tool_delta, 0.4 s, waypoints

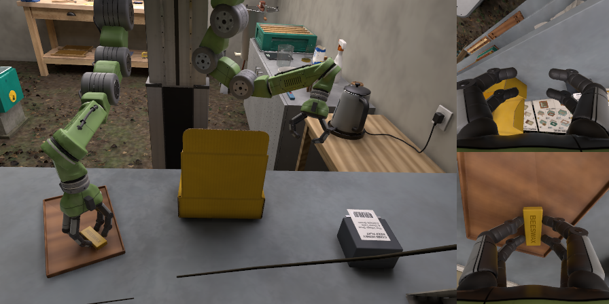R -315 651 584, 11 99 -9, 61 0 79, 27, tips 19 -21 147, 18 22 147, -18 22 147, -18 -22 147. L 306 547 957, -22 87 -45, 90 0 -44, 46, tips 18 31 130, 18 -31 131, -18 -31 131, -18 31 131. Base. Camera 674, 3 54 84, 100 -6 0

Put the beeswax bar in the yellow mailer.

R500500501500500500483t500514495i500480493m500481493r500519493 L500500500500500500499t500500500i500500500m500499500r500500500 B500500500
